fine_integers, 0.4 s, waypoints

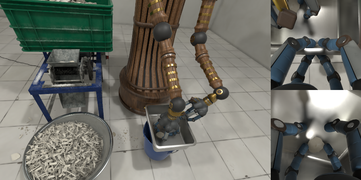R 622 -38 289, -1 1 -100, 91 -41 -1, 64, tips 0 -42 178, 41 0 178, 1 42 178, -41 -1 178. L 551 100 349, -1 -60 -80, -71 -56 42, 16, tips 0 21 178, 16 2 178, -2 -15 178, -15 -3 177. Camera 1046 -386 1088, -71 18 -68, 15 98 10
62192,-3814,28945,-26304,-16968,-2,6424,0,-4176,17835,4060,-9,17831,76,4207,17833,-4079,-84,17803,55108,10012,34912,23333,-9831,3090,1642,0,2112,17796,1607,229,17838,-228,-1490,17765,-1479,-263,17749

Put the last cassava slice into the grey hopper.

61687,-2649,28896,-24417,-19566,7,6313,0,-4240,17835,4047,-8,17836,8,4110,17845,-3983,-15,17763,55104,10001,34912,23283,-9817,3116,130,0,1884,17684,1065,15,17609,-40,-1195,17627,-1176,-49,17611
